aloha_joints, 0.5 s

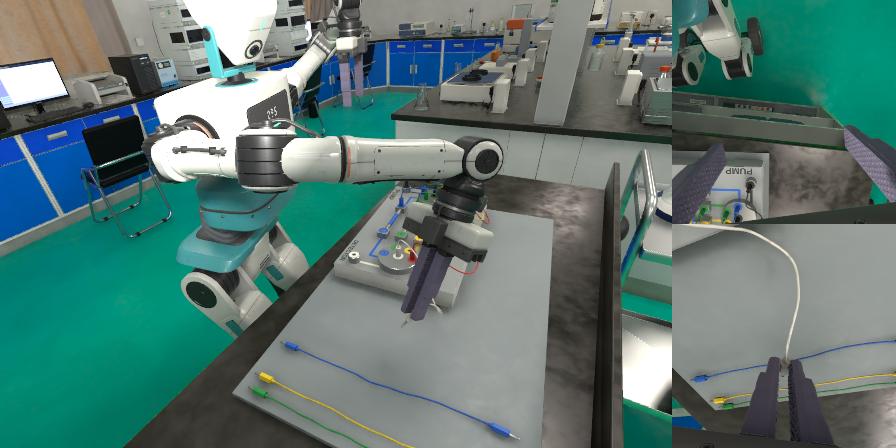R joints 102 26 -112 57 -85 107 -28, 537 -337 114, -27 -38 -89, 81 -59 1, 11. L joints 158 73 -112 123 -49 115 -124, 261 320 305, 0 0 -100, 0 100 0, 128. Torso joints 304. Base. Camera 583 -778 558, -31 79 -52, 95 31 -8
[2.751, 1.273, -1.950, 2.149, -0.850, 2.005, -2.165, 1.00, 1.773, 0.454, -1.950, 0.990, -1.480, 1.862, -0.480, 0.08, 0.304, 0.000, 0.000, 0.000]

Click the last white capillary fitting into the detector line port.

[2.751, 1.276, -1.951, 2.151, -0.852, 2.004, -2.165, 1.00, 1.847, 0.699, -1.851, 1.239, -1.278, 1.754, 0.294, 0.00, 0.304, 0.000, 0.000, 0.000]
